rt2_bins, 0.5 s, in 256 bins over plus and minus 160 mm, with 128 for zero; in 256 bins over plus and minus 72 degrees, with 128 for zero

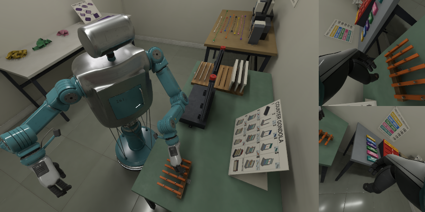R 396 -395 1021, 0 0 -100, 100 0 0, 38, tips 15 20 124, 24 74 125, 6 73 125. L 575 41 868, 31 30 -90, -80 59 -8, 16, tips 16 -33 124, 23 -64 125, 6 -63 125. Base. Camera 749 -169 1600, -57 36 -74, 58 81 -5

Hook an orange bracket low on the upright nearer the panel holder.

0 128 128 128 128 128 128 153 128 128 128 128 128 128 128 128 128 153 72 94 140 127 98 213 128 131 129 128 128 129 128 127 128 128 128 128
